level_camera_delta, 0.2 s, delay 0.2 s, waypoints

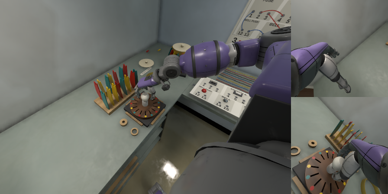R -1 445 385, 1 100 0, -95 1 31, 56, tips 15 11 124, 24 82 126, 7 82 125, -10 40 66. L -460 142 43, 0 100 0, 65 0 -76, 96, tips 15 12 123, 21 -106 124, 4 -106 125, -13 -107 122. Base. Head -41 49. Camera 554, 0 76 65, 100 0 0

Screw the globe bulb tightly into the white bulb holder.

R500499500500436500499t500500500i500500500m500500500r500501499 L500500500500500500500 B500500500
